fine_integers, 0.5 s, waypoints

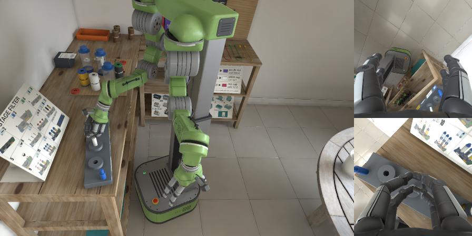R 452 40 132, 52 18 -84, 33 -94 0, 0, tips 19 -6 146, 18 5 147, -18 5 146, -18 -6 146. L 179 511 221, 0 0 -100, 98 20 0, 126, tips 18 74 147, 18 -74 147, -18 -74 147, -18 74 147. Base. Camera 431 861 965, -35 -65 -68, -91 41 8
45178,3969,13200,-28830,-4875,-8576,0,1891,-564,14638,1842,548,14672,-1842,536,14627,-1842,-573,14622,17947,51117,22147,19912,24269,-40,12610,1842,7400,14657,1842,-7407,14654,-1842,-7407,14654,-1842,7408,14653,0,0,0

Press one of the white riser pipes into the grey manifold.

45218,3979,11801,-28848,-4886,-8555,0,1892,-427,14471,1842,98,14411,-1842,71,14439,-1842,-101,14431,17859,51104,22170,19920,24279,-16,12610,1842,7402,14656,1842,-7410,14652,-1842,-7410,14652,-1842,7410,14652,5,16,1
